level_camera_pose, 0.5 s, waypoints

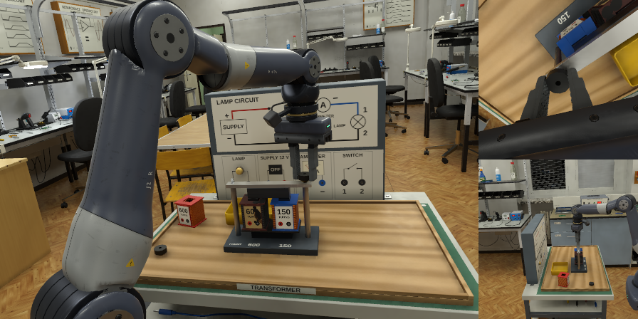R 116 255 733, 0 100 0, -83 0 56, 27. Camera 1294, -3 27 96, 99 10 0
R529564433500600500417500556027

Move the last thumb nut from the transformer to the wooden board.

R529564433500600500413500450000
